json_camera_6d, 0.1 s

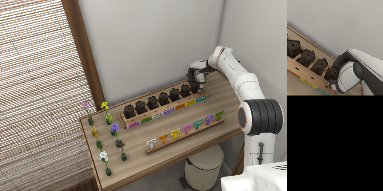R 289 -55 1253, 7 73 68, -39 -60 69, 42, tips 22 34 177, 33 97 178, 9 96 178, -15 61 79, -31 59 72. Base. Camera 918, -8 -72 -68
{"arm": {"position": [0.289, -0.055, 1.253], "rotation": [-0.916, 0.316, -0.246, -0.394, -0.605, 0.692], "gripper": 0.042, "thumb": [0.022, 0.034, 0.177], "index": [0.033, 0.097, 0.178], "middle": [0.009, 0.096, 0.178], "ring": [-0.015, 0.061, 0.079], "little": [-0.031, 0.059, 0.072]}, "base": [0.000, 0.000, 0.000]}

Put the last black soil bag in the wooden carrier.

{"arm": {"position": [0.288, -0.055, 1.253], "rotation": [-0.917, 0.316, -0.245, -0.393, -0.606, 0.691], "gripper": 0.027, "thumb": [0.022, 0.039, 0.176], "index": [0.033, 0.093, 0.177], "middle": [0.009, 0.094, 0.178], "ring": [-0.014, 0.061, 0.079], "little": [-0.030, 0.059, 0.073]}, "base": [0.000, 0.000, 0.000]}
